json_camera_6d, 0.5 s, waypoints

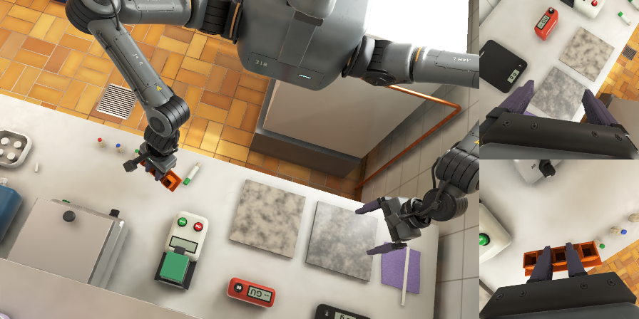R -247 35 1113, -27 45 85, -75 -66 11, 28. L 324 181 968, -55 42 73, -15 -90 41, 94. Base. Camera 2036, 12 -37 -92
{"right": {"position": [-0.247, 0.035, 1.113], "rotation": [-0.607, 0.603, -0.517, -0.746, -0.657, 0.109], "gripper": 0.028}, "left": {"position": [0.324, 0.181, 0.968], "rotation": [-0.825, -0.116, -0.553, -0.148, -0.901, 0.409], "gripper": 0.094}, "base": [0.000, 0.000, 0.000]}

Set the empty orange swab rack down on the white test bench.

{"right": {"position": [-0.275, 0.067, 1.115], "rotation": [-0.514, 0.367, -0.775, -0.713, -0.685, 0.148], "gripper": 0.000}, "left": {"position": [0.324, 0.181, 0.968], "rotation": [-0.825, -0.116, -0.553, -0.148, -0.900, 0.409], "gripper": 0.094}, "base": [0.000, 0.000, 0.000]}
